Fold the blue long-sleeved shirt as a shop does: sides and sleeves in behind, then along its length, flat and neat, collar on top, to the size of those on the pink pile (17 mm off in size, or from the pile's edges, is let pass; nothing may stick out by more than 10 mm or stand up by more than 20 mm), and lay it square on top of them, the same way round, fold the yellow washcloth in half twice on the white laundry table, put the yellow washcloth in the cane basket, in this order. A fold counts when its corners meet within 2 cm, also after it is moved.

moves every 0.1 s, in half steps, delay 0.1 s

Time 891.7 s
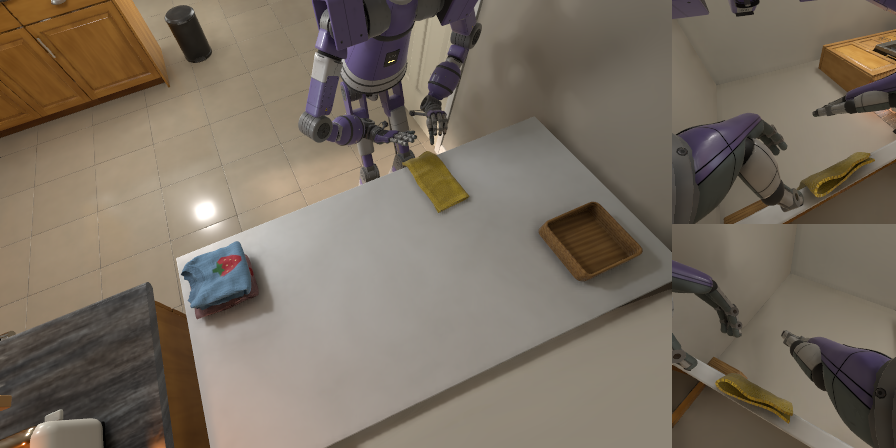C562 R541753462564535432520407470030t555604574i527644597m504654602r482645597e458714467 L567751476495527404495596527060t515492625i521417626m504416625r488417621e604714569

R486518521485490481500e503518538 L458522492489502506500t500496500e474530457
R487518520488492484500e507518535 L464518492491502504500t500494500i500503500e477524460
R491510512493494490500e503510520 L481510495494502502500t500484498i500509499m500505499
Lt500498500i500502500m500501500
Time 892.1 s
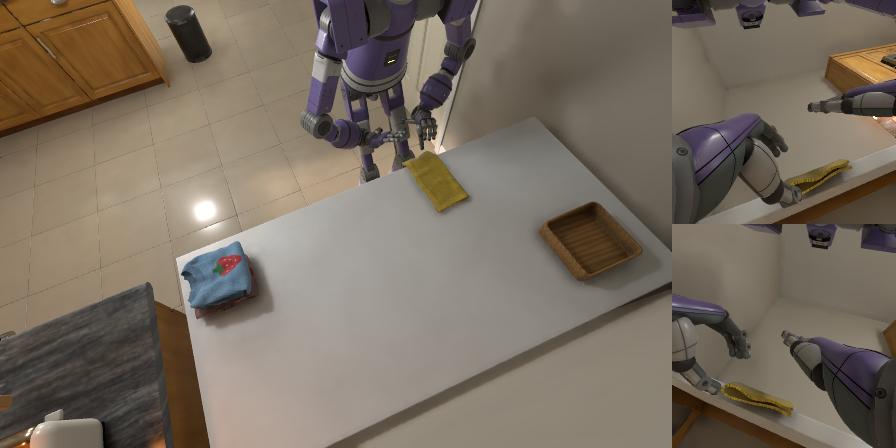C562 R538756466573520434509402480030t555604574i527644597m504654602r482645597e459718474 L559755475493518402492598519051t515486625i521420626m504420625r488419621e599719561

Lt500503500i500498500m500499500
L500500500
Li500497500
Ri500501498
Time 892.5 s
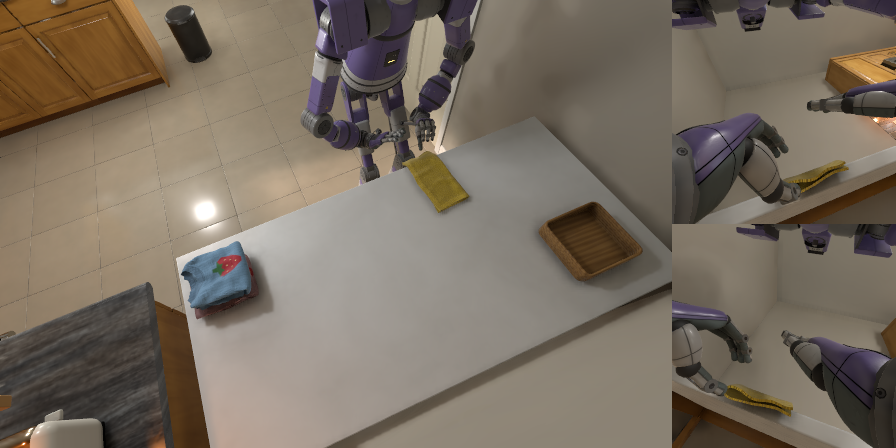C562 R538756466573519434508402481030t555604574i527644597m504654602r482645597e459718474 L559755474492518402492598519051t515486624i521420626m504420625r488419621e599719561

Rt511492505i499497504m500497503
Rt523467521i497485515m500487512r501494506
Rt514437538i495472522m500471519r503483515
Rt480415545i495470521m500466519r504477518
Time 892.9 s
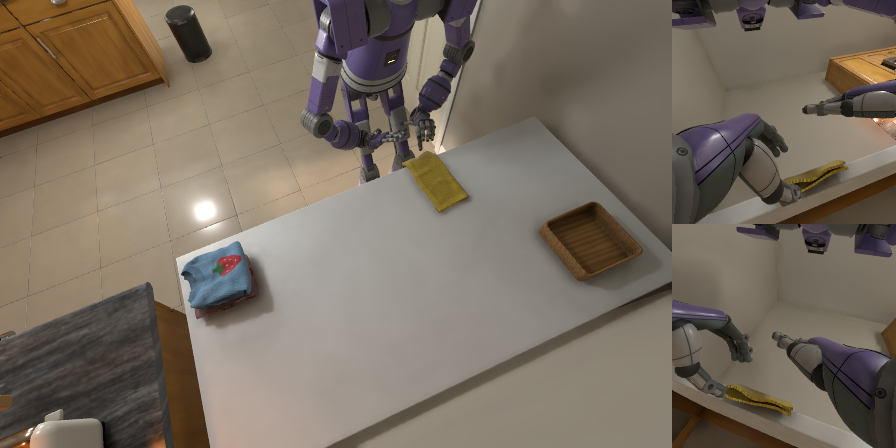C562 R538756466573519434508402481045t576575594i524630611m504640614r484638604e459718474 L559755474492518402492598519051t515486624i521420626m504420625r488419621e599719561

Rt442414530i497480512m500468512r504472517
Rt450444513i499488506m500480505
Rt466469499r501486505
Rt488488497
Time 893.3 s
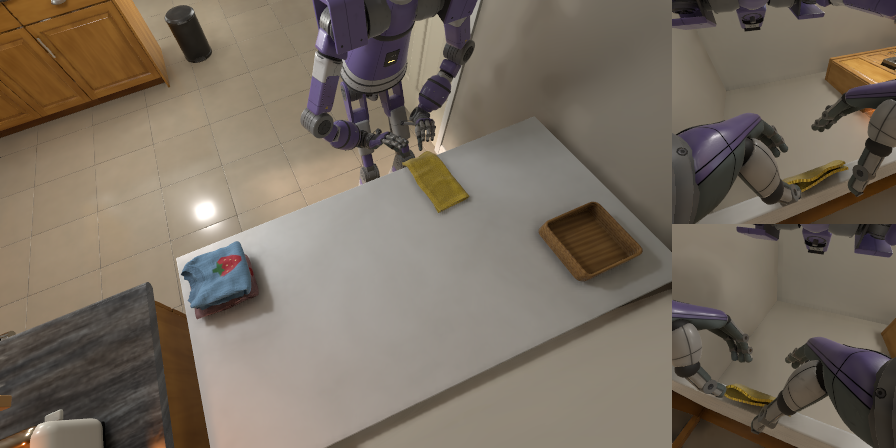C562 R538756466573519434508402481096t522493625i521607624m504608625r487610621e459718474 L559755474492518402492598519051t515486624i521420626m504420625r488419621e599719561

Rt493495499m500499500
hold
Rt498501500i500498501m500497500r500497500 Lt500502500i500498500m500498500r500499500
R502500499
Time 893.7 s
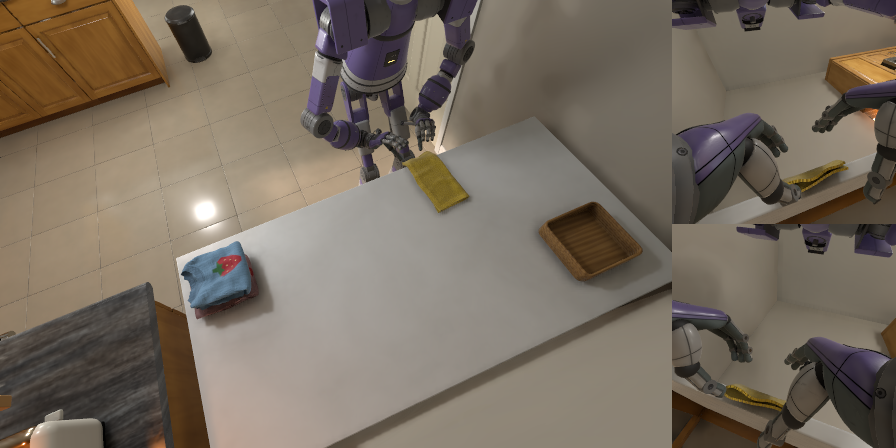C562 R538756466573519434508402481096t516489623i521606624m504606625r487607621e459718474 L559755474492518402492598519052t515487624i521420626m504419625r488419621e599719561

R503502498t499503501i500495501r500497500 L502502499t500503500i500498500r500498500
R504502495m500497500r500497500 L503504498500498500500t500503500i500497500m500498500r500497500
R504500495500498500500t500505501r500496500 L502502496m500498500
R502500493i500498500m500495500r500496500 L501502494500498500500t500504500i500496500m500496500r500496500
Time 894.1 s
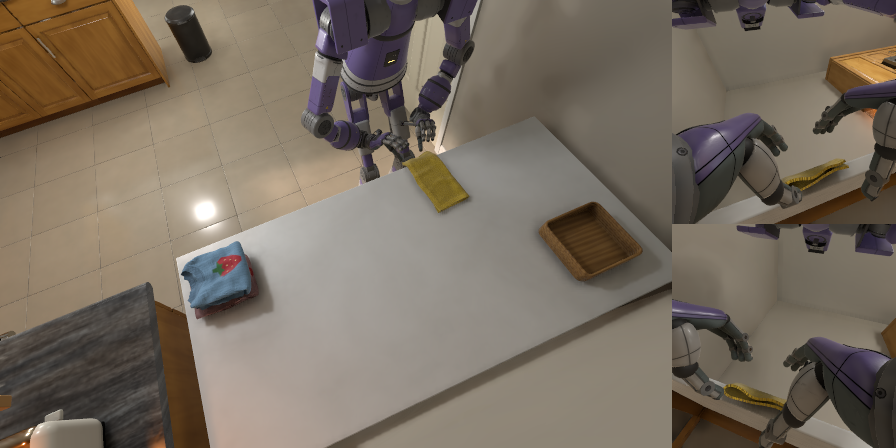C562 R539756465574519435509402481094t515493624i521601625m504602625r488602621e460718473 L559756474493518402492598519059t515490624i521416626m504416625r488415621e599719560

R504500492500498500500t500509502i500495501m500499500r500494500 L502502493t500502500i500498500m500498500r500498500
R504500489502498499500t500502500i500497500m500498500r500497500 L504502492500498500500t500504500i500496500m500496500r500496500
R506500488502498499500t500504500i500495500m500495500r500494500 L506500491i500498500m500498500r500498500
R506500488500498500500m500495500 L504500489502498499500t500505500i500495500m500495500r500496500
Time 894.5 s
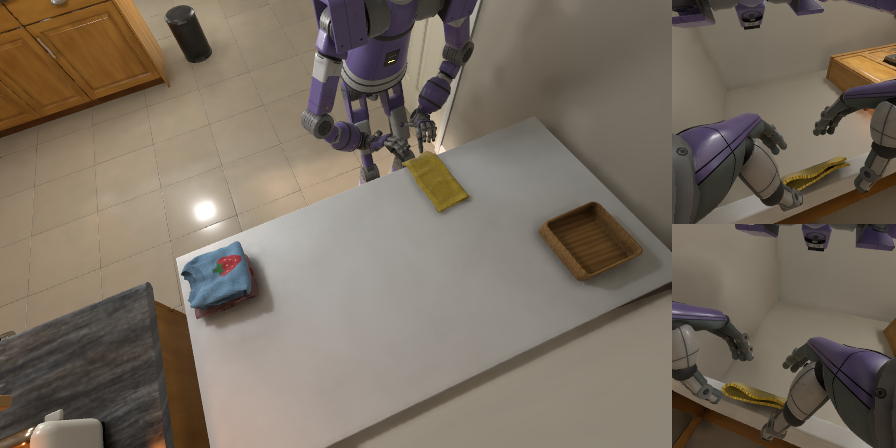C562 R540757464574519436508402480085t515498625i521596625m504599625r488597621e460717472 L560756472494518402492598519066t515493624i521413626m504413625r488412621e598720559

R506498488500498500500t500503500i500495500m500495500r500495500 L504500489t500502500i500498500m500498500r500498500
R505500486500498500500t500503500m500495500 L504502489500498500500t500503500i500497500m500497500r500497500
R506500485500498500500t500506501i500496501m500498500r500497500 L503502488t500501500i500499500m500499500r500499500
R507500482t500519500i500490501m500495500 L503500485
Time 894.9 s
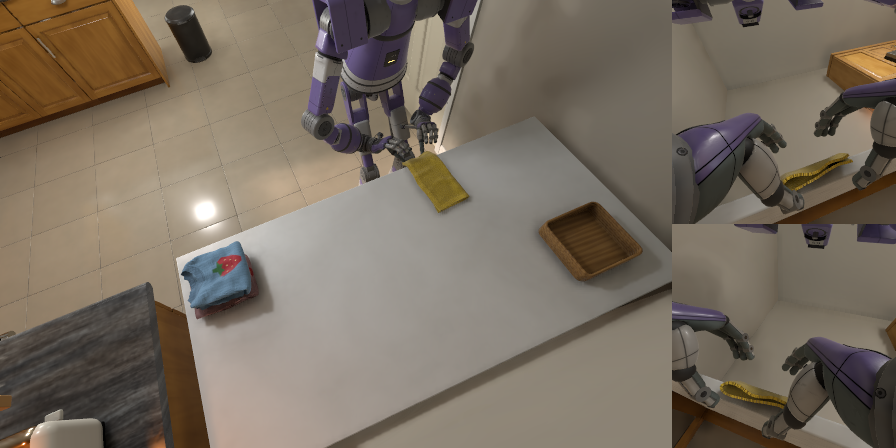C562 R541756461576519437509402481075t515502625i521591626m504593625r488592621e460717470 L561756470496519402492598519072t515497624i521409626m504410625r488409622e598720558

R508500481t500502500i500498500 L507498482t500499500i500501500m500501500r500501500
R508500481500498500500t500496499i500503499m500499500 L508498481t500495500i500502500
R507498480t500501499i500498499m500496500r500498500 L507500480500498500500t500498500i500501500r500502500
R509500478t500498499i500500499m500499500 L507500480t500496500i500502500m500502500r500501500
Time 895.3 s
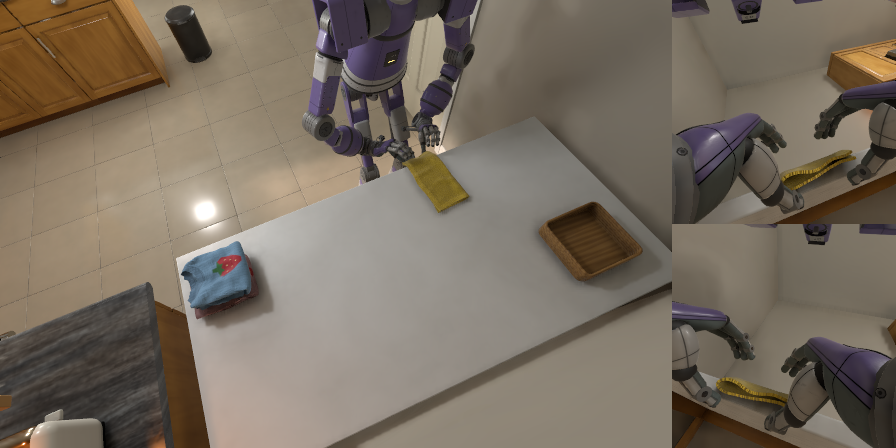C562 R543756456576519438509402481069t515506625i521589626m504590625r488590621e461716468 L563756465496519402492598519068t515494624i521411626m504410625r488410622e598721556

R508500481 L507498480t500501500i500501500m500501500
R504498489
Ri500501500 L502500496t500502500
R500500500
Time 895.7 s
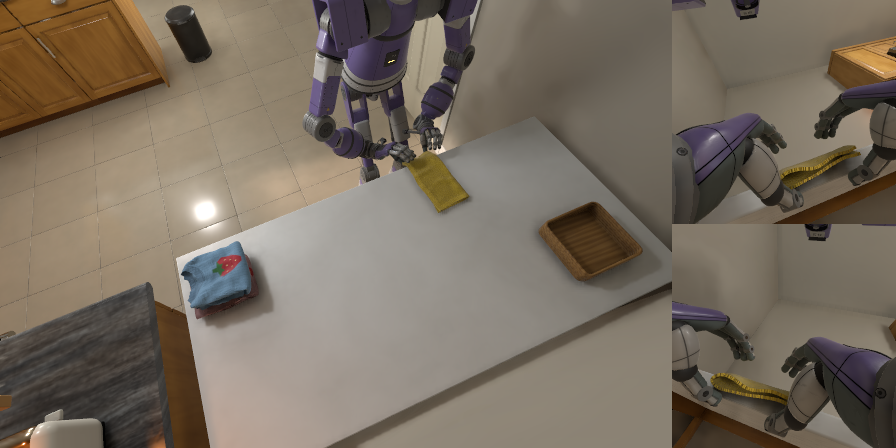C562 R544756454576519438509402481068t515505624i521588625m504589625r488589621e461716467 L564756463497519402492598519068t515495624i521412626m504412625r488411622e599721554

hold
Rt500502500i500498500m500497500r500498500 Lt500498500i500502500m500502500r500503500
Rt500506501i500496501m500499500 L500498500t500496500i500501500m500501500
R500498500t500503500m500498500r500497500 L500496500t500490500i500505500m500503500r500505500
R502496499t500503500i500498500r500496500 L500496500t500497500i500504500m500504500
R502496499t500508500i500495500m500497500r500494500 L502496499t500495500m500503500r500505500
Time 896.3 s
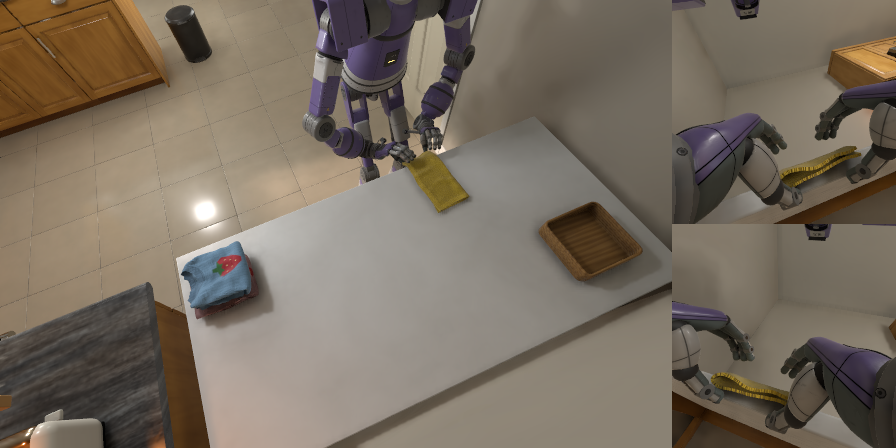C562 R544756453576519438509402481061t515510624i521584626m504587625r488585621e461716467 L564755463497519402492598519057t515488624i521416626m504415625r488416622e599721555

R500496500t500503500i500497500m500495500 Lt500499500r500502500
R499496498t500504500i500495500m500495500r500495500 L499498498t500496500i500505500m500505500r500505500
Rm500495500 L499496498
R502498499i500499500m500499500r500496500 Lt500496500i500505500m500505500r500505500
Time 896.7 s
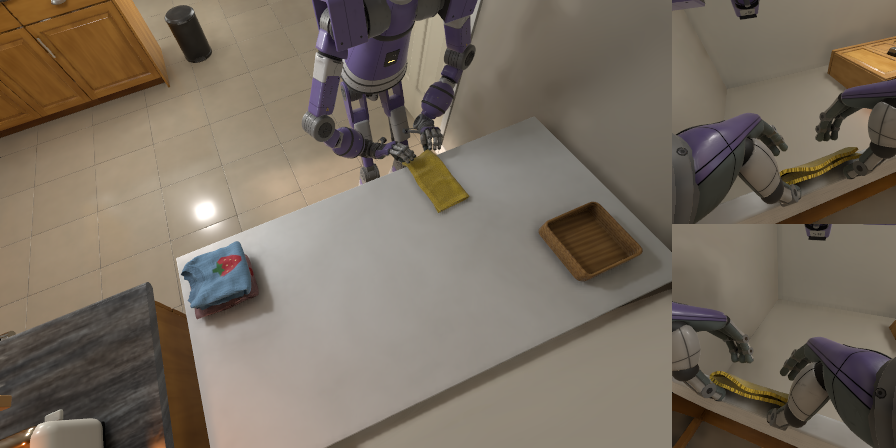C562 R544755453576519438509402481051t515514624i521579626m504581625r488580621e461715467 L564755462497519402492598519051t515485624i521420626m504419625r488420622e599721555

Rt500510499i500495499m500497499r500497500 Lt500497500i500504500m500505500r500504500
R500498500t500503500i500496500m500495500 Lt500495500i500504500m500502500r500505500
Rt500505500i500496500m500497500r500496500 Lt500499500m500502500r500502500
Rt500499500r500498500 Lr500504500
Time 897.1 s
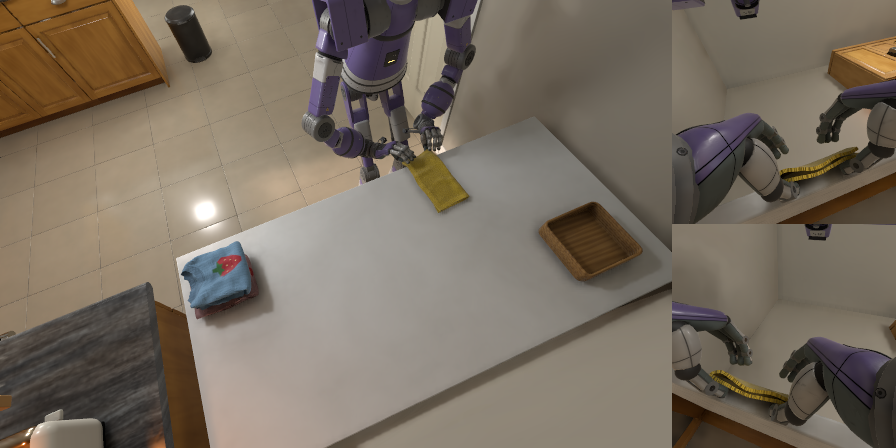C562 R544755453576519438509402481042t515519624i521575625m504577625r488576621e461715467 L564755462497519402492598519042t515481624i521425626m504423625r488425622e599721555

Rt500499500m500499500r500497500 Lt500493499i500506499m500504499r500505500
R500500500500498500500t500508499i500495500m500497500r500495500 Lt500498500i500502500m500502500r500501500
Rt500501500i500498500m500498500r500499500 L500498500t500496500i500503500r500502500
Rt500504500i500497500r500497500 Lt500502500i500499500m500501500r500498500
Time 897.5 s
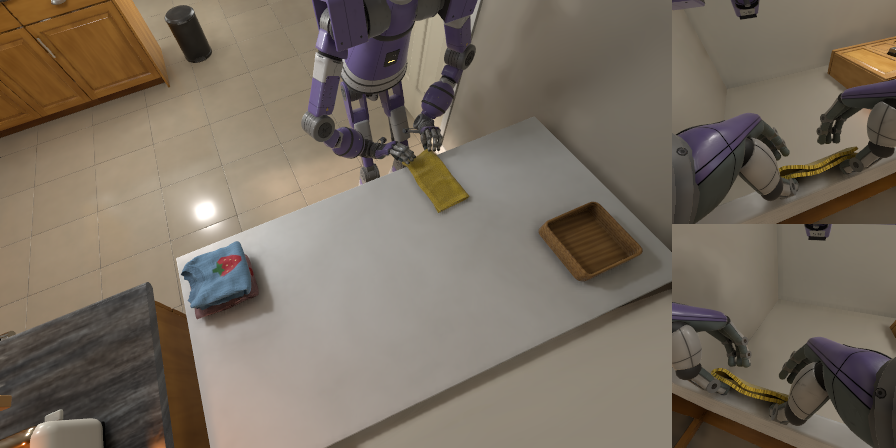C562 R544755453577519439509402481035t515524624i521572625m504575625r488572621e461715466 L564754462497519402492598519037t515478624i521428625m504425625r488428622e599721555

Rt500497501i500501500m500498500r500502500 Lt500501500
Rt500501500i500498500m500497500r500499500 Lt500499500i500501500m500503500r500501500
Rt500502500m500499500r500496500 Lt500497500m499500500r500505500
Rt501510498i500493499m500498499r500495500 Lt501490498i500506499m500501499
Rt500502500i500499500m500499500r500498500 Lt500499500i500501500m500501500r500501500
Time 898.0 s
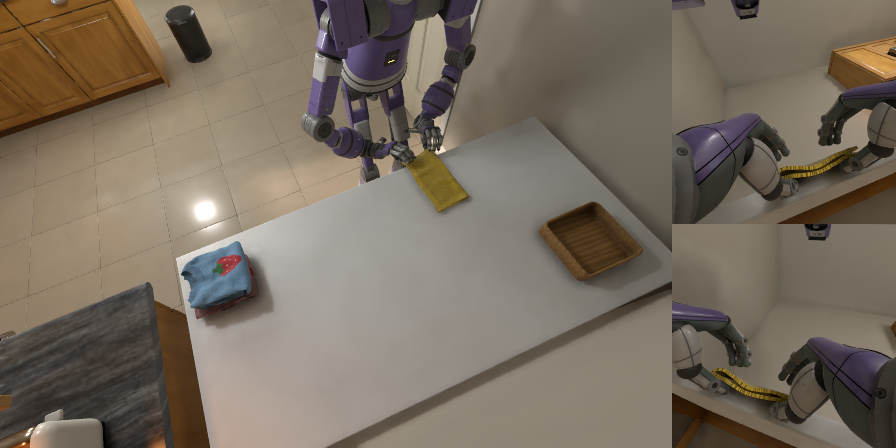C562 R544755453577519439509402481033t515524624i521570625m504573625r488570621e461715466 L564754462497519402492598519034t515477624i521429625m504427625r488430622e600721555

Rt500506499i500496499m500497500r500497500 Lt500494499i500504499m500503500r500502500
Rt499498501i500500501m500499501r500500501 Lt499502501i500500501m500500501r499500500
Ri500499500r500499500 Lt500502500i500499500m500501500r500501500
Rt500507498i500495499m500498499r500497500 Lt500494499i500503500m500502500r500503500
Rt500501500i500498500m500497500r500498500 Lt500499500i500502500m500502500r500502500
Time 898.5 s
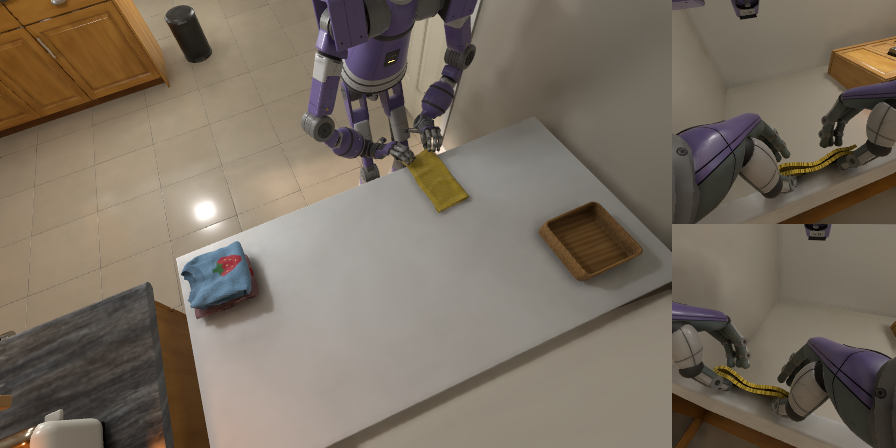C562 R544755453577519439509402481025t515528624i521566625m504571625r488567622e461715466 L564754462497519402492598519028t515473624i521432625m504429625r487433622e600721555

Rm500495500 Lt500498500i500503500m500504500r500502500
Lt500501501m500504500
Rt500504499i500497499m500499499r500496500 Lt500499500i500501500m500501500r500503500
Rt500500501i500499500m500499500r499500500 Lt501490498i500506499m500502500r500503500
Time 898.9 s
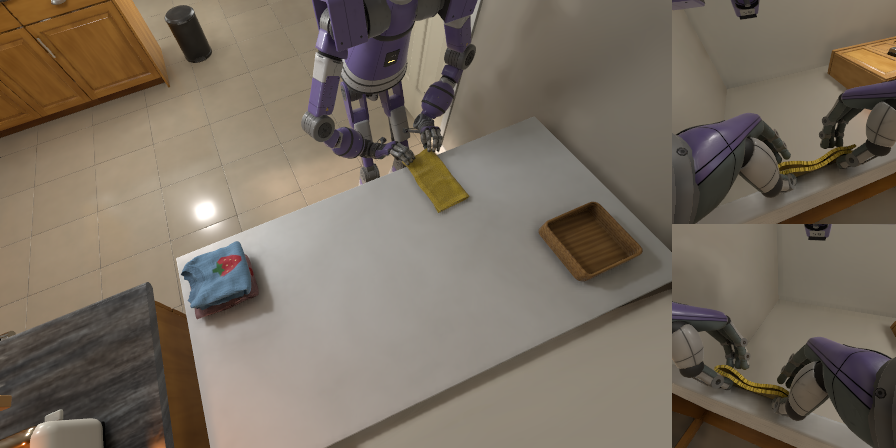C562 R544755453577519439509402481022t515529624i521565625m504566625r488565622e461715466 L564754462497519402492598519023t515471624i521435625m504433625r487435622e600721555

Ri500501500r500501500 Lt500499500i500501500m500501500r500501500
Rt500499501i500499501m500498501r500499500 Lt500494498i500503499m500503499r500503500
Rt500502499i500499500m500499500r500495500 Lt499504501i500500501m500502500r500501500
Rt501511497i500494499m500497499r500494500 Lt500501500i499500500m500501500r500503500
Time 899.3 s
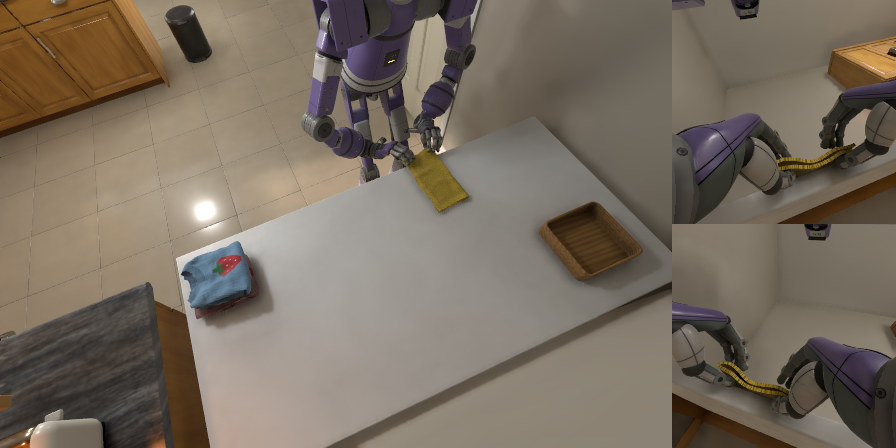C562 R544755453577519439509402481020t515530625i521564626m504565626r488564622e461715466 L564754462497519402492598519015t516466623i521438624m504435625r487438622e600721555

Rt500503499i500498499m500499499r500498500 Lt501493499i500504499m500502500
Rt500507498i500495499m500497499r500497500 Lt500501501i500500501m500501500r500499500
Rt501508497i500495498m500497499 Lt500499500i500502500r500502500
Rt501511497i499494498m500496499 Lt500492497i500506498m500503499r500503500
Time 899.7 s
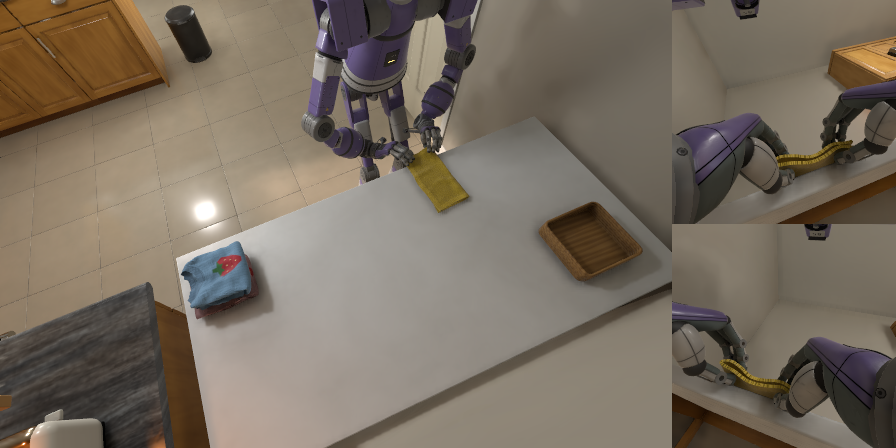C562 R544755453577519439509402481007t516538622i521558624m504562624r487558622e461715466 L564754462497519402492598519013t516466623i521439625m504437625r487439622e600721555

Rt502514495i499492497m500496499 L500502500t502481493i499512495m500506498r500504500
Rt501514495i499492497m500496499 Lm500506498
Ri500491497r500499500
Rt502514495i500490497m500497499 Li500509497m500503499r500501500
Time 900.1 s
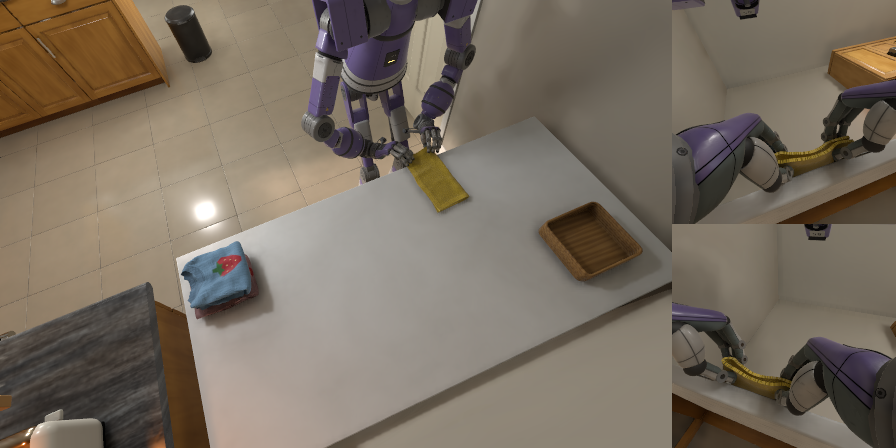C562 R544755453577519439509402481003t516541622i521558624m504559624r487557622e461715466 L564755462497519402492598519003t516460622i520442624m504441623r487443622e599721555

Rt502514494m500497499 Lt501486494i500510497
R498502501i499489497m500496499r500498500 Lm500503499r500501500
Rt502515494 Lr500501500
Ri499488496 L500500503t501485494m500503499r500501500
Rm500496499r500498500 Li500511496r500501500
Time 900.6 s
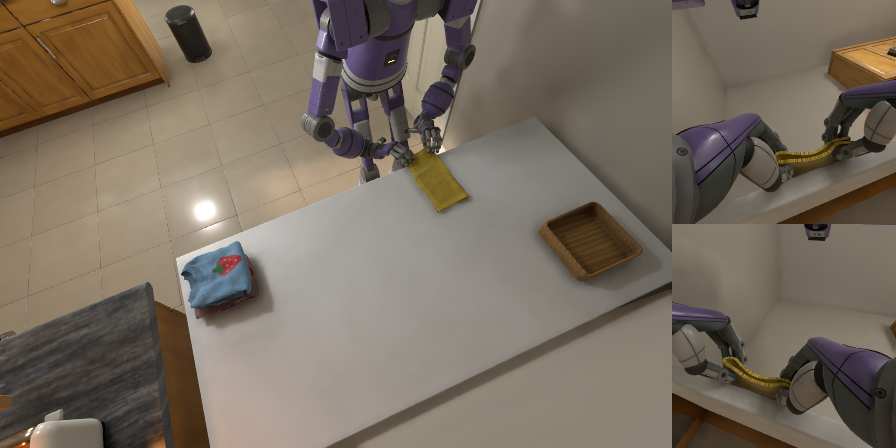C562 R544755453577519439509402481002t515541622i520558625m504558624r487555622e461715467 L564755463497519402492598519003t516460622i520442624m504442623r487444622e599721555

Rt502516494i500488496 Lm500504499
Lr500501500
Ri500487495m500495498
Rt502517493r500499499 Lt501484494
hold
Li499512496r500501500
Rr500499500 Lm501504499
R500498500 L502498499501500502500
R502484499505502504500 L502486496505498504500t501483493r500501500
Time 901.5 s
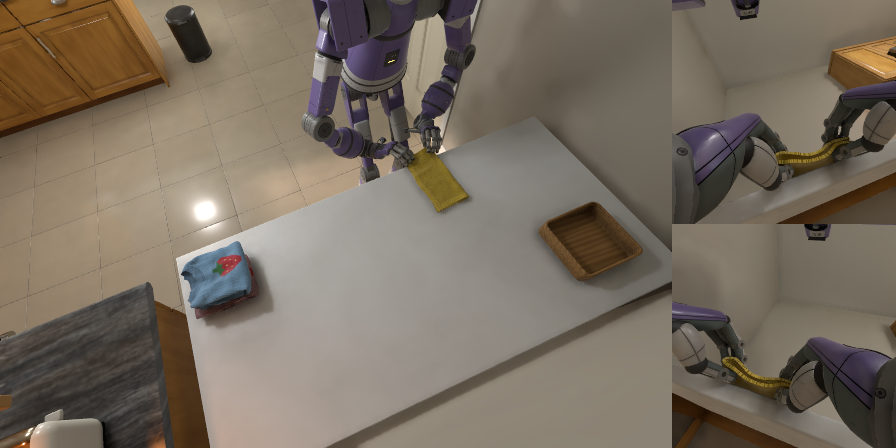C562 R544755453577519439509402481001t516542623i522558625m504558625r487554622e461715467 L564754463496519402491598519002t516460623i521442625m504443624r487446622e600721555

R504470495512502506500 L502474493512498506500i500513496m500505498
R504464492515500506500 L502468493516500508500
R503466490516500508500 L502466493516500508500
R503468490519500508500 L506468491518500507500t501482492i499513495r500501500
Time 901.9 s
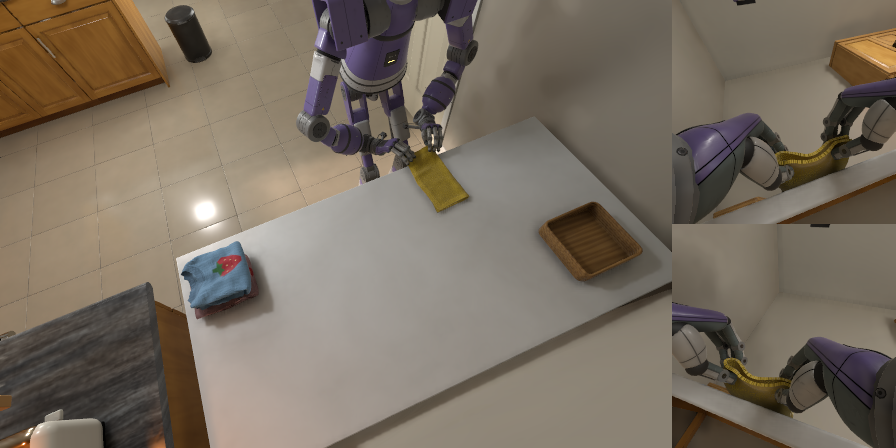C562 R545749452575528440513405472001t516542623i522558625m504558624r487553622e454710463 L564749461496528404487595528002t516461623i522443625m504443624r487447622e604718560

R504468489519500508500e477472477 L506470488519500508500m500505498
R506470488518500507500 L506470488519500508500
R506472485519500508500 L508470487519500508500
R505474484520500510500 L508472484520500510500t501481492
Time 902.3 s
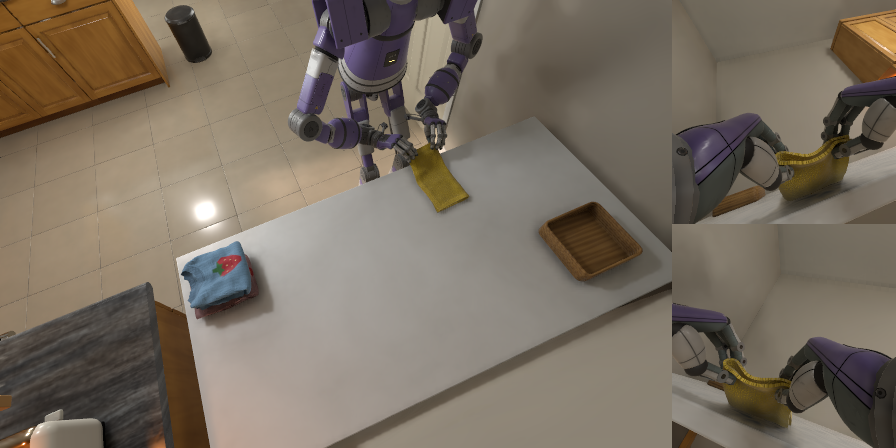C562 R546743450573541445519411459001t516541623i522558625m504557624r487553622e449704459 L565743459494541409481589542002t516461623i522444625m504444624r487448622e607714565

R507474482520500510500 L508476484520500510500
R508476481522500509500 L508476484523500510500
R508478481522500509500 L509476483523500510500
R508478481523500510500 L508478481523500510500e488502511
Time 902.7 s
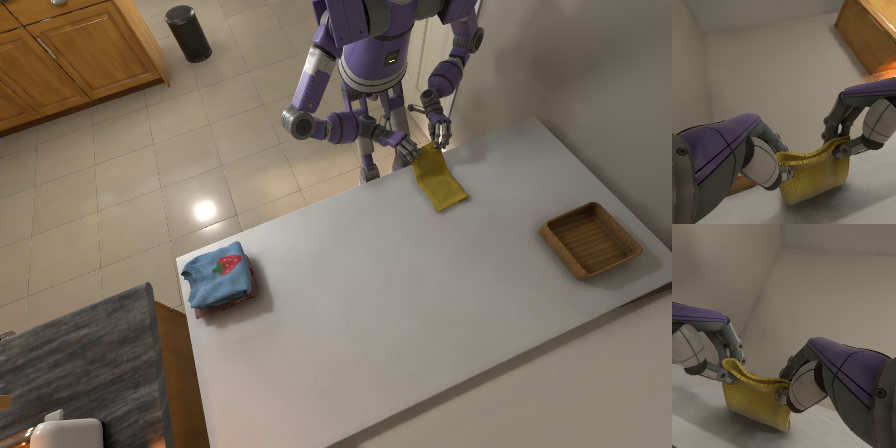C562 R547738446569554453525420445001t516541623i522557625m504557624r487553622e445699456 L567738455490555417474579556002t516461623i522444625m504444624r487448622e607713568

R507478480523500510500 L510478480523500510500
R507480480523500510500 L510480480521498511500
R509480478523500510500 L510480477523498510500
R509482476524500512500e499468473 L509484476526500511500r500501500
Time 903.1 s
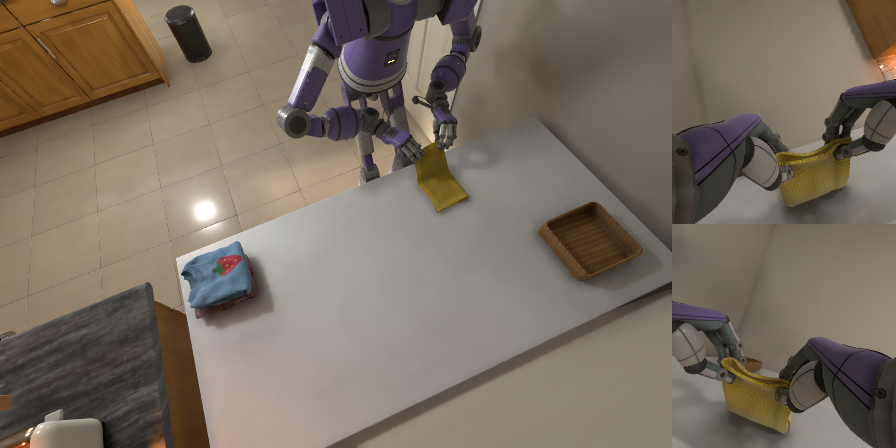C562 R549734442564567464531434432001t515541623i522557625m504557624r487553622e443693452 L568734451485567427468566567002t516461623i522444625m504444624r487448622e608714565

R509486476524500512500m500495498 L507486477526502511500
R509488476526500511500 L510490477526500511500
R509490476526500511500 L510492477527500512500
R510490477524500512500i499487496 L509492478525500513500t502480492
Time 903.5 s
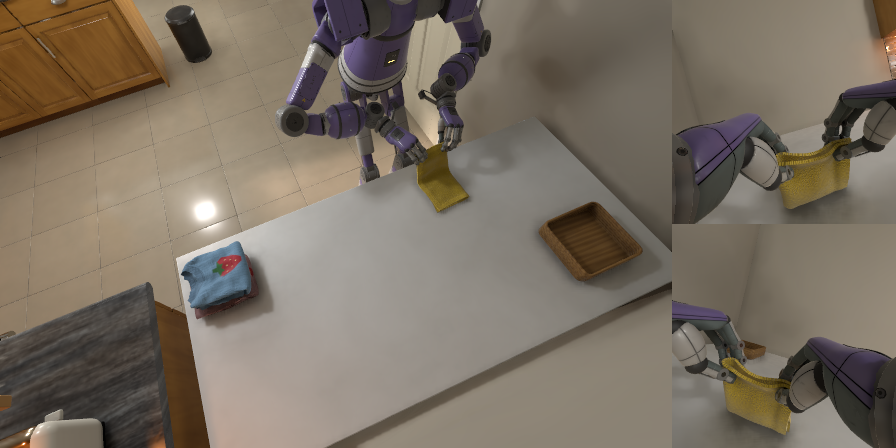C562 R551731437558579480537453420001t515541623i522557625m504557624r487553622e444687446 L571731446478579443463547580002t516461623i522444625m504444624r487449622e616713554

R510490477524500512500 L510492477524500512500
R510494477524500512500t502518492r500499500 L510492477526500511500
R509494476524500512500t502519492m501495498 L510494477526500511500i498513495e526488442
R511494474526500511500e517462469 L509494476524500512500m501505498
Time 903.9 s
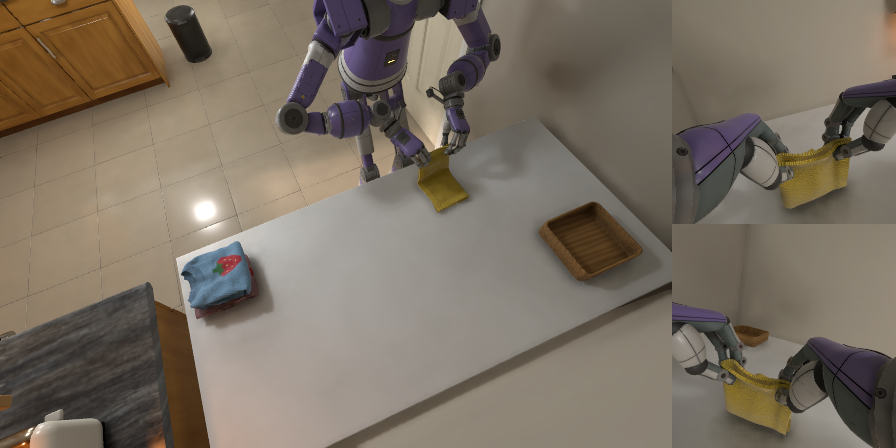C562 R553730433551586493540469414001t515541623i522556625m504557624r487553622e446681441 L572730442472586457460531586002t515461623i522444625m504444624r487449622e621711542

R511496474526500511500 L511496474524500512500
R511496474524498512500m500495498 L511496474524500512500
R511498474524498512500 L511496474524500512500
R509500473523500510500 L512498473523500510500
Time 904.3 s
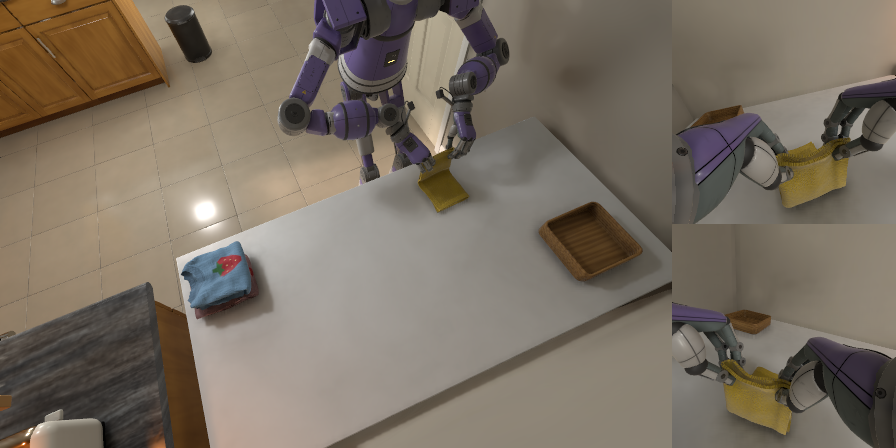C562 R555729428544589509542489410001t515541623i522556625m504556624r487552622e450673435 L574729437464589473458511590002t514462624i520445625m504444624r487449622e624708531

R511502472523500510500i498488495 L514502472523500510500
R513506470521500511500 L513506470523500510500
R514510469521500511500 L514510469522500509500
R513512468521500511500 L514512469520500510500
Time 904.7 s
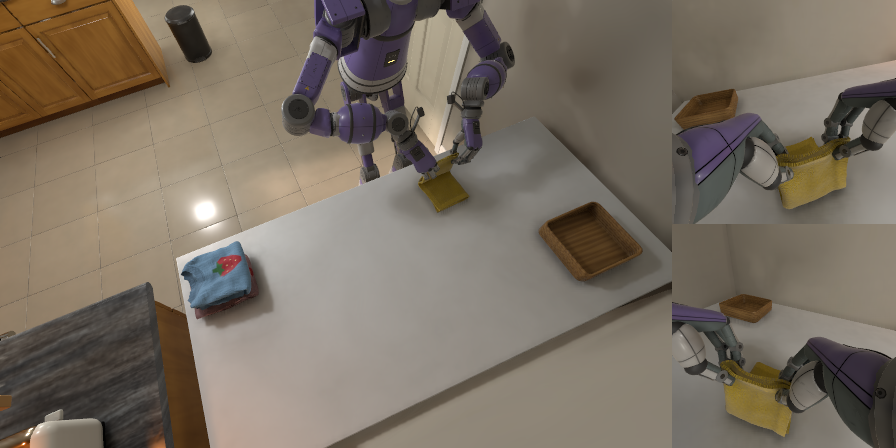C562 R558730421536590527542510410000t514540623i521556625m504556624r487552622e456668431 L577730430457590490458489590002t514462624i520445625m505444624r487449622e624706520

R513514468520500510500 L514514469520500510500
R513516468519500508500e535482483 L515516466519500508500
R513518468516500508500 L513518468518500507500
R513524468515500506500i499488495 L513524468515498506500
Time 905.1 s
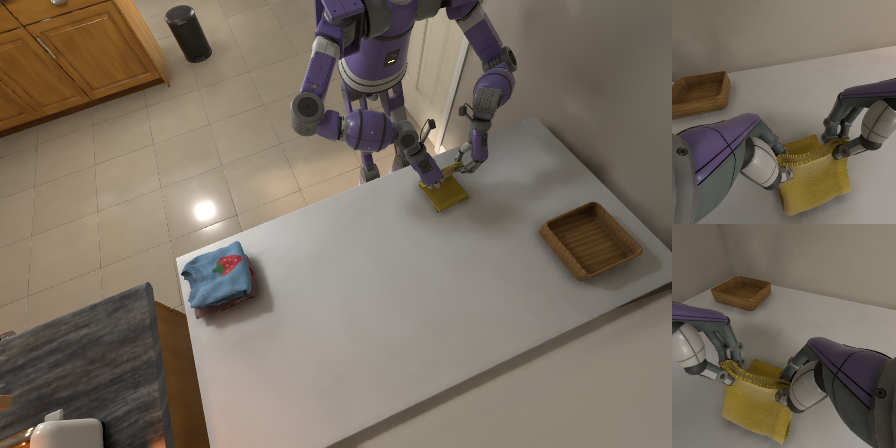C562 R560733416530587538541524412000t514540623i521556625m504556624r487552622e464665427 L580733425451587502459475588002t514462624i520445625m505444624r487449622e623704511

R513530468511500504500 L513532468509498506500
R513536468508500504500 L514538469507500502500
R513538470505500504500 L513538470507500502500
R508524481 L508522481
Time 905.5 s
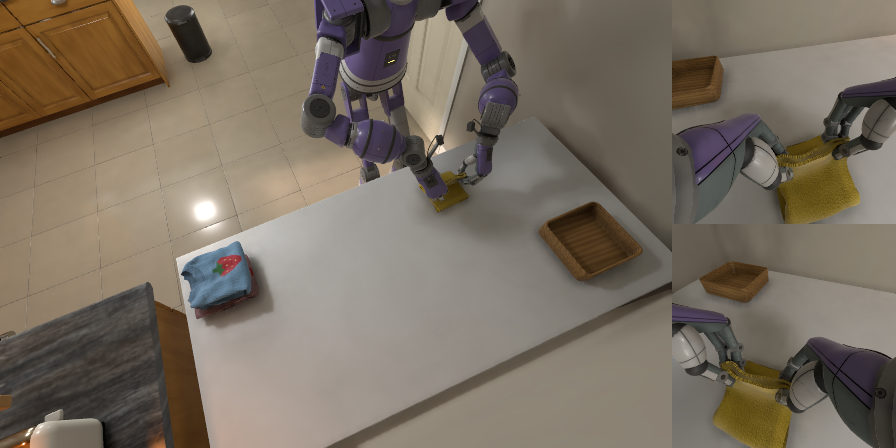C562 R563740409527585546541533415000t514540623i521555625m504556624r487552622e471668426 L582740418448585508460467585002t514462624i520445625m505444624r487449622e619704506

R502506493500500500500
hold
R498500501
hold
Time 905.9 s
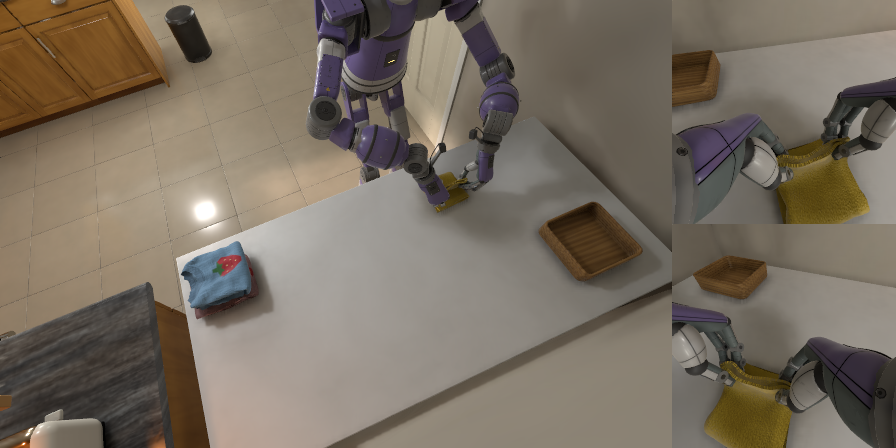C562 R564742407527585546541533415000t514540623i521555625m504556624r487552622e472669426 L583742416447585509460466585002t514462624i520445625m505444624r487449622e619704505

R500502500 L502502499
R500506497501500502500 L503506498
R501510494504500502500 L502510496503500500500
R502514493 L502514493
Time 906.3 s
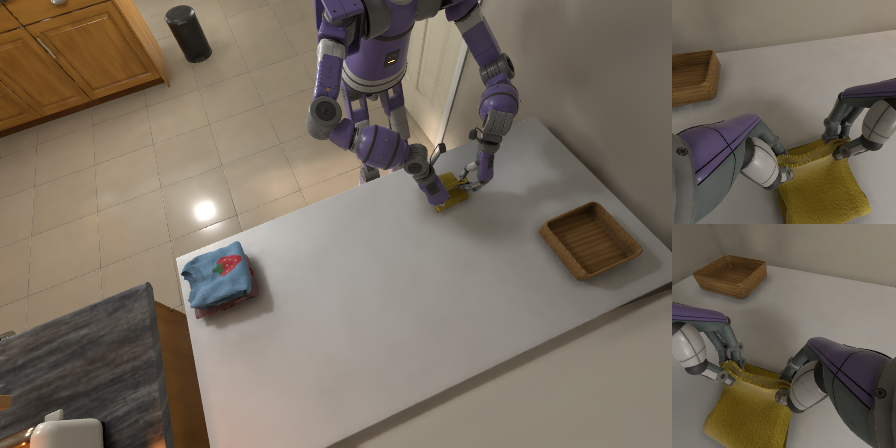C562 R564743407526585547540534415000t514540623i521555625m504556624r487552622e473669426 L583743416447585509459466585002t514462624i520445625m505444624r487449622e619704505

R501518492503500500500 L504516492501500502500
R501518492502500503500 L502516493501500502500
R502516493502500503500 L502518493503500500500
R501516494 L504516495503500500500
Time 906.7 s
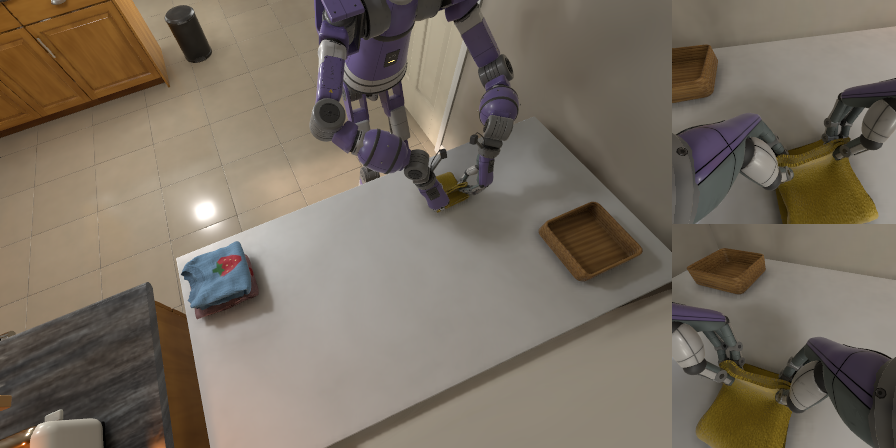C562 R564746405525584549540537416000t514540623i521555625m504556624r487552622e476671426 L584746415447584511460464584002t514462624i520445625m505444624r487449622e617704503

R501514494 L502512496
L500506497501500502500
hold
R500500500
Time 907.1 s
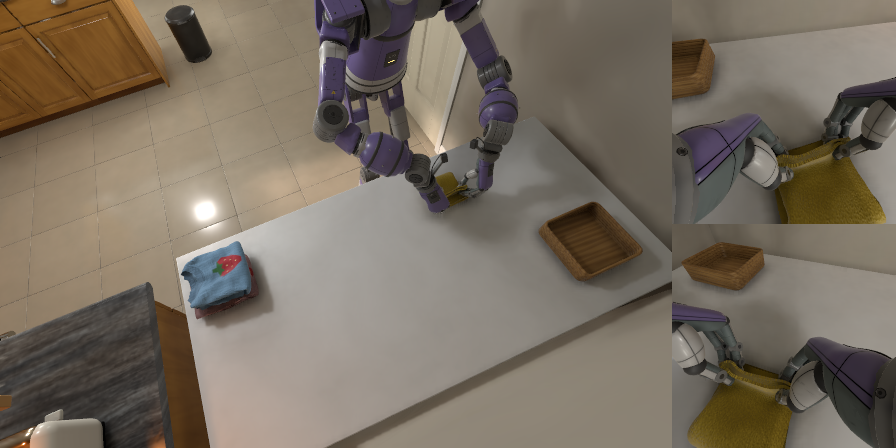C562 R565749405525584549540537416000t514540623i521555625m504556624r487552622e477672426 L584749414446583512460462584002t514462624i520445625m505444624r487449622e616704503

hold
R500500500503500500500
Rt503514495i499491497m500497499r500501500 Lt503484494i500509497m500504499r500499500
R500498497500500500500t502503499i499499499m500501500r500505500 L502498499t502495498i501501499m500499500r500494500
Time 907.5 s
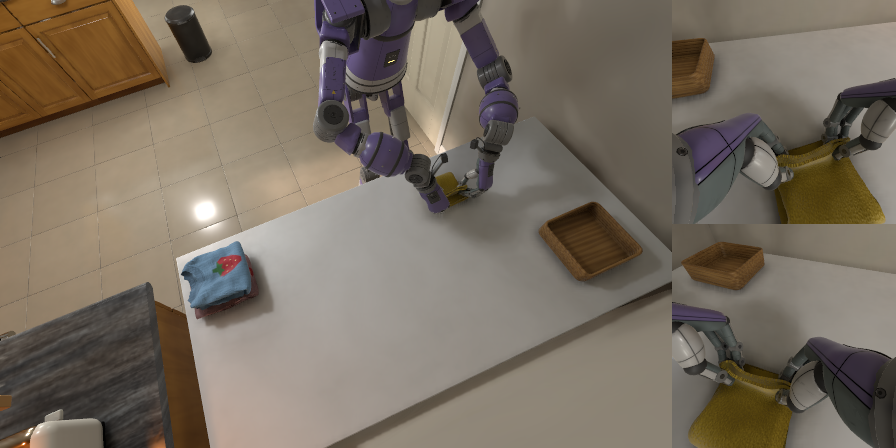C562 R565749405525583550540538417001t514540623i521555625m504556624r487552622e477672427 L584749414446583512460462584002t514462624i520445625m505444624r487449622e616704503

R502496496t501495501i499503500m500503501r500507500 L502496496t501503500i501496500m499497501r500492500
R502496496t501494501i500504500m500503501r500507500 L504496495t501504500i501495500m499496501r500493500
R502496496t501491501i500505500m500505501r500506500 L502498496t500506501i500493501m500495501r500494500
R504496495t501494500m500503500r500503500e506492498 L502498496t500505501r500496500
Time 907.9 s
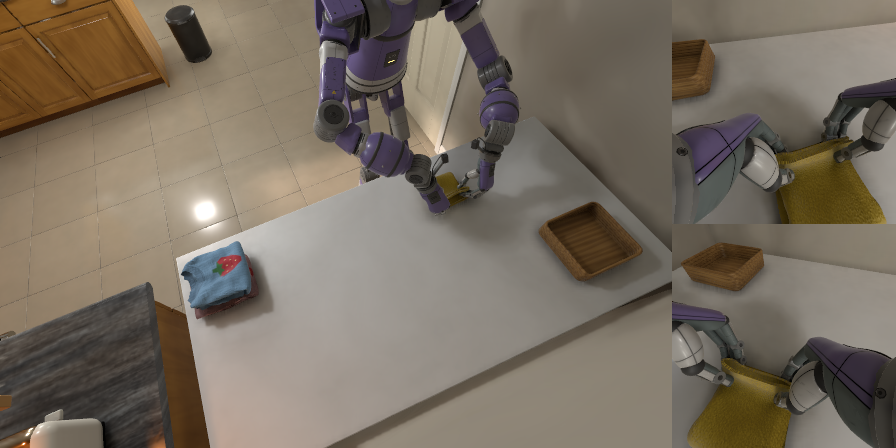C562 R565748404525583550540538416011t515534624i521560625m504560625r487560621e477672426 L585748413446583512460462584011t515466624i521440625m504440625r487440622e616704502

R504496495t500495500i500505500m500504500r500504500 L502498496t500505500i500496500m500496500r500495500
R502498496t500498500i500502500 L502496496t500502500m500498500r500497500
R502500496t500497500i500504500m500504500r500505500 L501498494t500504500i500497500m500496500r500496500
R501498494 L502498493t500502500
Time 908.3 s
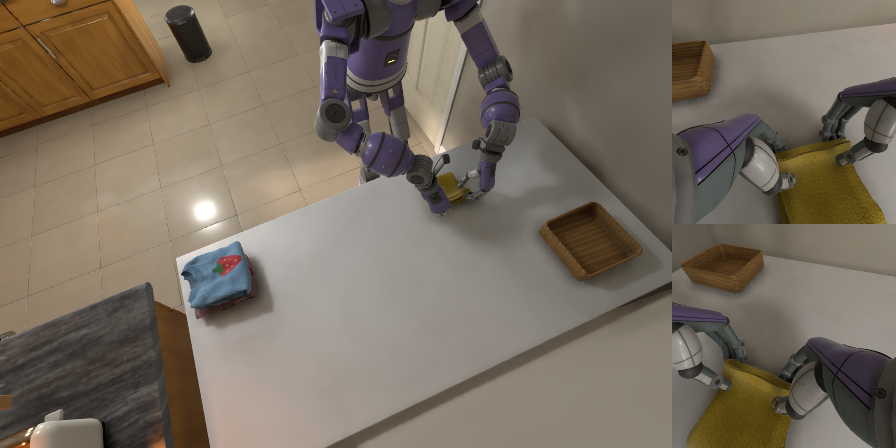C562 R566747403525583550540538416020t515529624i521564625m504564625r487564621e478671426 L585747412446583512460462584020t515470624i521436625m504436625r487435622e616703501

R501498494t500495500i500505500m500505500r500505500 L504498495t500505500i500496500m500495500r500495500
R502496496t500497500i500502500m500503500r500502500 L502496496t500502500i500498500m500498500r500498500
R503496498t500495500i500504500m500505500r500505500 L502496496t500505500i500495500m500496500r500495500
R504498495t500498500m500502500r500502500 L504496495t500502500i500498500m500498500r500498500
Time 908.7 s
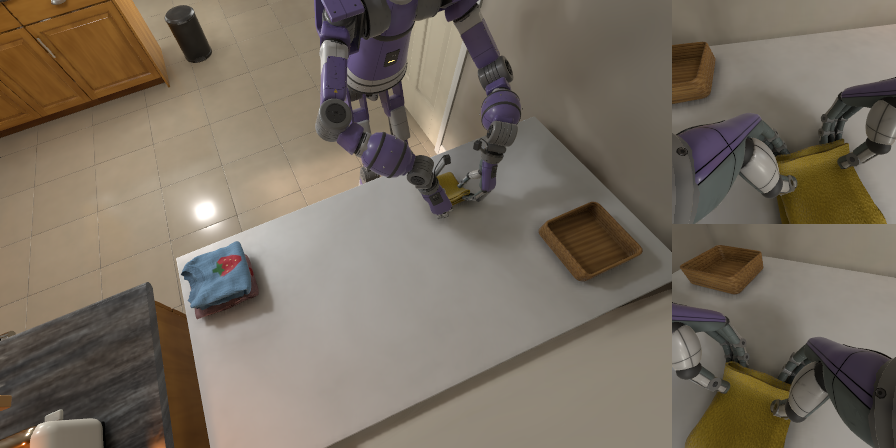C562 R566747402525583550540538416030t515524624i521569625m504570625r487570622e479671426 L586747411446583512460462584029t515475624i521431625m504431625r487430622e616703500

R502498493t500495500i500505500m500505500r500505500 L502498496t500506500i500495500m500495500r500495500
R502498496t500497500i500502500m500502500r500502500 L501498494t500502500i500498500m500498500r500498500
R502496496t500494500i500505500m500505500r500505500 L501498494t500506500i500494500m500495500r500495500
R504496495t500498500i500502500m500502500r500502500 L502496496t500502500i500498500m500498500r500498500
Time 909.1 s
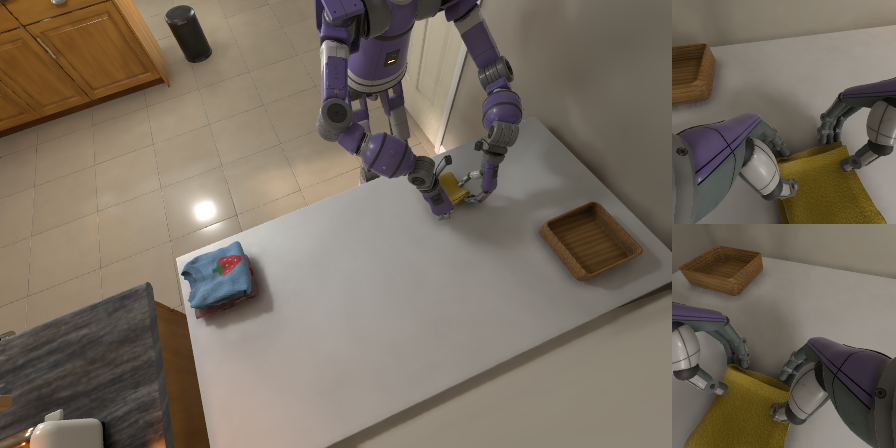C562 R566746401525583550540538416037t515521624i521573625m504573625r487573622e480671426 L586746410446583512460462584036t515479624i521427625m504427625r487427622e616702499

R504498495t500495500i500505500m500505500r500505500 L502498496t500506500i500495500m500494500r500494500
R502496496t500498500i500502500m500502500r500502500 L504496495t501502500i500499500m500498500r500498500
R501488494t500495500i500505500m500505500r500505500 L504488495t501505500i500495500m500495500r500495500
R500478493t500498500i500502500m500502500r500502500 L505478496t500502500i500498500m500499500r500499500
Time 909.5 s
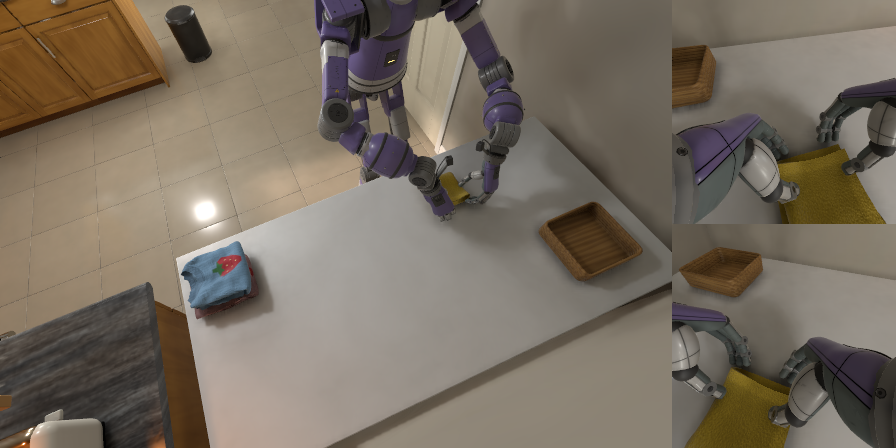C562 R567745399525583550540538416046t515517624i521577625m504577625r487578622e480671426 L587745409446583512460462584045t515483624i521423625m504423625r487422622e616701498

R497474492t500495500i500505500m500505500r500505500 L506472498t500505500i500495500m500495500r500495500e512486496
R494470495t500498500i500502500m500502500r500502500 L507470500t500502500i500498500m500498500r500498500e515484496
R492470496t500496500i500504500m500504500r500504500 L508470501t500505500i500496500m500496500r500496500
R492472496i500502500m500502500r500502500 L510472503t500502500i500498500m500499500r500499500
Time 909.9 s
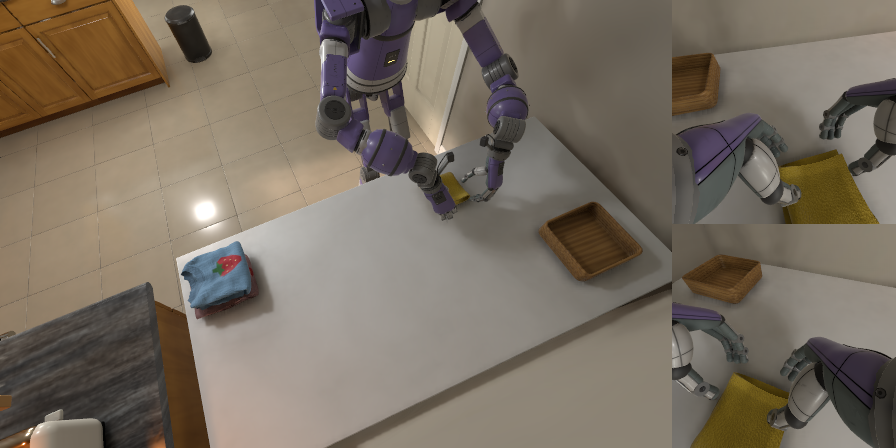C562 R566739398525583549540538416054t515513624i521581625m504581625r487582622e478667425 L588738409446583512460462584053t515487624i521419625m504419625r487418622e619699497

R491472494t500496500i500503500m500503500r500503500 L511474504t500504500i500496500m500497500r500497500
R490476497 L511478504
R493486498 L507486502
Lm500499500
